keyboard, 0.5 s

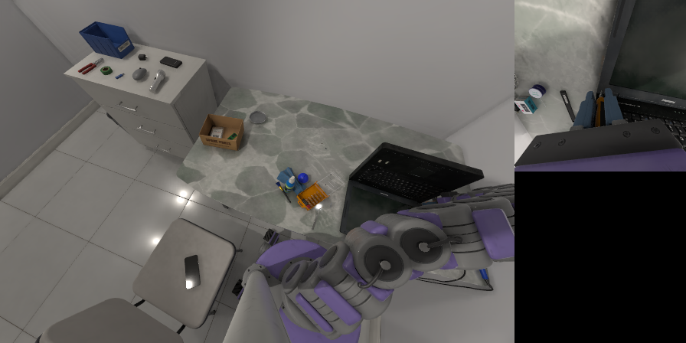R 755 736 203, 8 98 20, -100 8 0, 19. Base. Camera 796, 0 89 45, 100 0 0

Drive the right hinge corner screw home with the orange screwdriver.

> a7 w3 i4 e44 j8 x19
